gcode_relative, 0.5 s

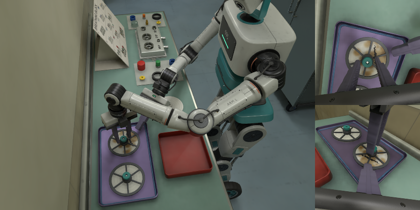R 531 205 916, 55 61 -57, 74 -67 0, 0. L 598 262 928, 0 0 -100, -90 -44 0, 42. Camera 497 879 1813, -5 -66 -75, -100 8 0

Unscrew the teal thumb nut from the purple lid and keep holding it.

T1 G91 G1 X0.2 Y-0.3 Z-16.4
T2 G91 G1 X-0.1 Y0.0 Z-6.8
